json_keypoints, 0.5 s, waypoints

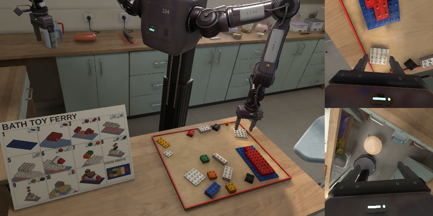R 512 -369 362, 0 0 -100, 0 -100 0, 110. L 55 513 59, 0 0 -100, 57 -82 0, 63. Base. Camera 1053 685 779, -68 -46 -57, -60 79 8
{"right": {"points": [512.1, -369.4, 481.8, 511.9, -304.1, 361.9, 511.9, -434.1, 361.7]}, "left": {"points": [54.8, 512.9, 178.8, 78.4, 478.6, 58.9, 31.5, 546.8, 58.7]}, "base": [0.0, 0.0, 0.000]}

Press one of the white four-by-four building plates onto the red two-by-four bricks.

{"right": {"points": [512.3, -369.3, 481.7, 512.1, -304.0, 361.8, 512.1, -434.0, 361.6]}, "left": {"points": [44.8, 505.1, 175.0, 66.6, 470.1, 55.0, 22.4, 540.0, 55.1]}, "base": [0.1, 0.0, 0.000]}
